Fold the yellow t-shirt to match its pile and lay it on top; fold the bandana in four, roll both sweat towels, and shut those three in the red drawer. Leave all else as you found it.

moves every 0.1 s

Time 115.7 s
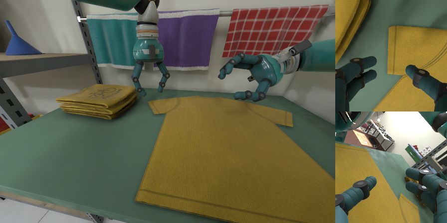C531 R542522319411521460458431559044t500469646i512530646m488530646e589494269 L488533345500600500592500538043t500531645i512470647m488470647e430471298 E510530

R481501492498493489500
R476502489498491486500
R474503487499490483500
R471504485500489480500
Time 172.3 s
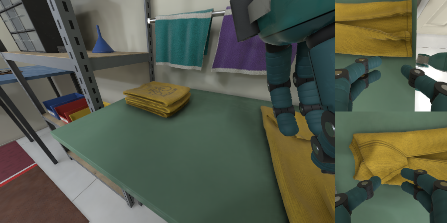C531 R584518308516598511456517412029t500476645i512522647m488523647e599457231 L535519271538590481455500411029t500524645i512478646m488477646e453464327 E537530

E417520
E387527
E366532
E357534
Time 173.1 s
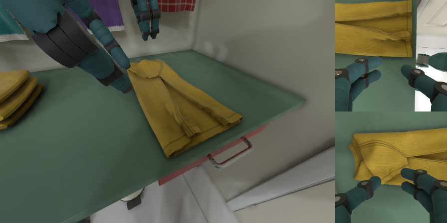C544 R483513341499598519549517414029t500476645i512522647m488523647e555452311 L485514280537590521549500413029t500524645i512478646m488477646e393459243 E481544

hold
hold
hold
hold
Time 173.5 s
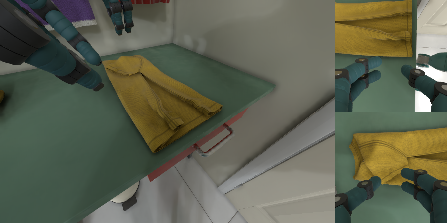C545 R472513339498598519557517419029t500476645i512522647m488523647e547451316 L480514278535590524557500418029t500524645i512478646m488477646e392459233 E475545

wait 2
B500500501
B499502510
B497506526
B494510542
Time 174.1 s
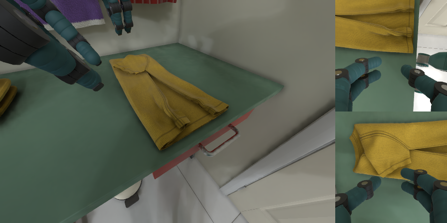C546 R472513339497598519557517419029t500476645i512522647m488523647e549451315 L480514278535591524557500418029t500524645i512478646m488477646e393459235 E475545

B493512548
B495510541
B497506524
hold
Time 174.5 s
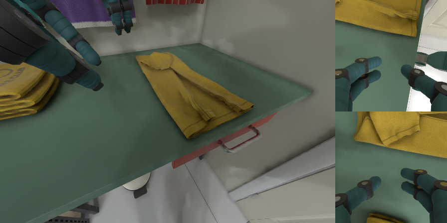C545 R472513339498598519557517419029t500476645i512522647m488523647e547451316 L480514278535590524557500418029t500524645i512478646m488477646e393459233 E475545

hold
L501500501
hold
hold
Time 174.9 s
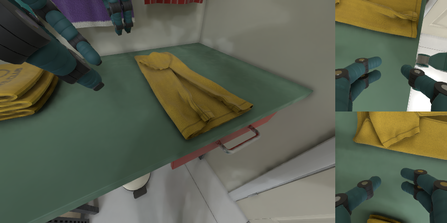C545 R472513339498598519557517419029t500476645i512522647m488523647e547451316 L480514278535590524557500418029t500524645i512478646m488477646e393459233 E475545

hold
hold
E502500
E519498
E547495
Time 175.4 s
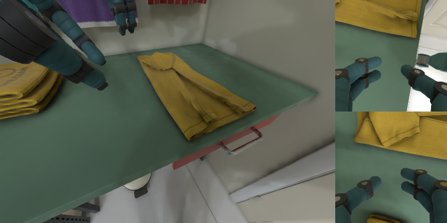C545 R476513340498598519553517417029t500476645i512522647m488523647e550452314 L482514279536590523553500416029t500524645i512478646m488477646e393459237 E477545

E575491
E588489
E578491
E550494
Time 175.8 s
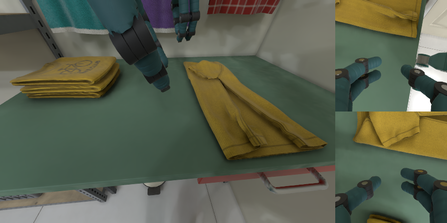C543 R515514343505598519522517404029t500476645i512522647m488523647e576452293 L500515283542590509522500402029t500524645i512478646m488477646e402460273 E497542

hold
hold
hold
hold
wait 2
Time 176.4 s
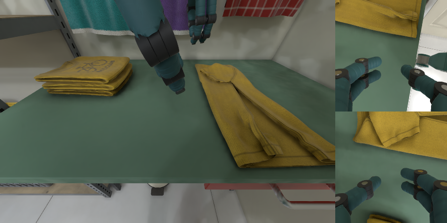C543 R521514342506598518517517403029t500476645i512522647m488523647e579452289 L503515283542590507517500401029t500524645i512478646m488477646e404460279 E500542

R502502500499501500500t500494500i500506500m500505500 L506503502500501502500t500506500i500494500m500495500
R504504501498502501500t500486500i500514500m500514500 L511505504500502504500t500514500i500486500m500487500
R505506501498502501500t500479500i500521500m500521500 L514506505499502505500t500521500i500479500m500479500
R505505501498502501500t500475500i500525500m500525500 L514506505499501505500t500525500i500475500m500475500
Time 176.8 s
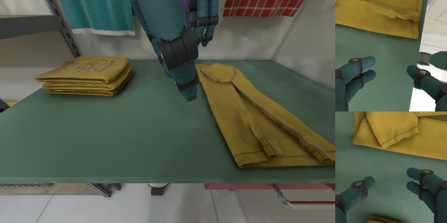C543 R522515342505599516515515402054t500463645i512535647m488535647e579454289 L507517284538592506515500401054t500536646i512466647m488465647e410460282 E500542

R505505501498502501500t500473500i500527500m500527500 L513506504500502504500t500525500i500473500m500473500
R505505501498502501500t500473500i500525500m500527500 L513506504500502504500t500519500i500479500m500479500
R505506500498502501500t500484500 L513506504500502505500t500512499i500487499
R505506500498502501500t500492500i500511499m500510499 L513506505500502505500t500507499
